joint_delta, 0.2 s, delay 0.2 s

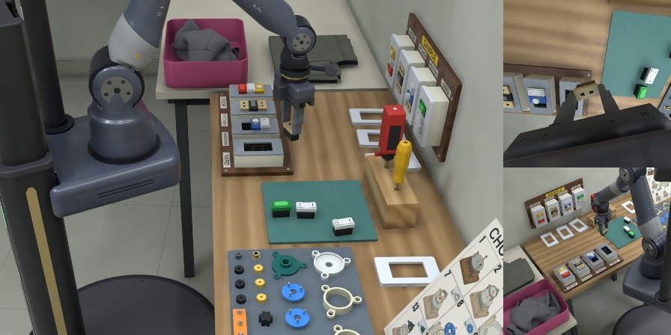R joints 18 32 102 -1 47 -15, 430 -119 138, -1 0 -100, -3 -100 0, 43. Torso joints 532. Base. Camera -271 -1237 943, 38 72 -58, 89 -46 2

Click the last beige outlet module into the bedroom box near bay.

R326453581505468828490 B500500500
